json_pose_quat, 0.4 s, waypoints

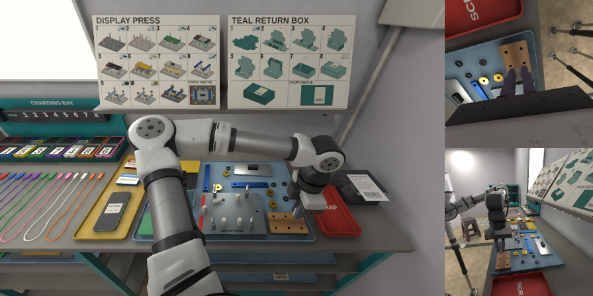R 556 -220 89, 0 1 -100, -100 1 0, 15. Base. Head 0 38. Camera 256 0 563, 79 0 -62, 0 -100 0
{"arm": {"position": [0.556, -0.220, 0.089], "rotation": [0.001, -0.702, 0.712, 0.003], "gripper": 0.015}, "base": [0.000, 0.000, 0.000], "head": [0.001, 0.665]}

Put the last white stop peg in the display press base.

{"arm": {"position": [0.596, -0.132, 0.081], "rotation": [0.002, -0.707, 0.707, 0.004], "gripper": 0.007}}
